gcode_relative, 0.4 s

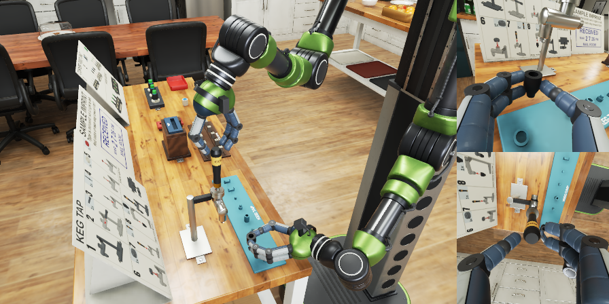R 599 139 316, 1 0 -100, -96 -29 0, 32, tips 0 -25 145, 12 25 146, -12 24 146. L 528 223 71, 89 -44 -14, -43 -90 6, 17, tips 0 17 145, 12 -18 146, -12 -16 146. Base. Camera 738 747 735, -22 -79 -57, -96 28 -1

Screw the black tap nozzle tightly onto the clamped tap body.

T1 G91 G1 X-40.3 Y-57.4 Z10.7 A3.0 B-6.7 C-9.6 S35.5
T2 G91 G1 X42.3 Y-24.2 Z11.9 A-0.1 B0.1 C-8.4 S2.2
